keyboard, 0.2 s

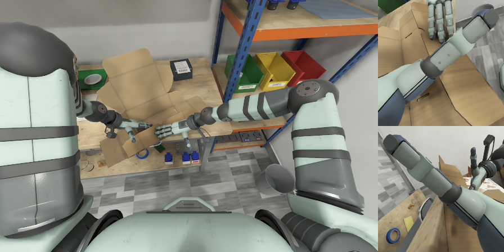R -66 553 315, -31 95 12, -94 -28 -19, 81, tips 103 1 26, 23 120 82, 5 132 82, -12 129 72. L -244 532 290, -5 95 -31, -68 -26 -68, 81, tips 103 -1 27, 22 -121 81, 5 -134 79, -15 -126 77. Base. Head 0 56. Camera 1444, 0 83 56, 100 0 0

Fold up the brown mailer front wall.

R> middle -3 2 -3 ring -5 -8 9 L> middle 2 0 1 ring 2 0 0
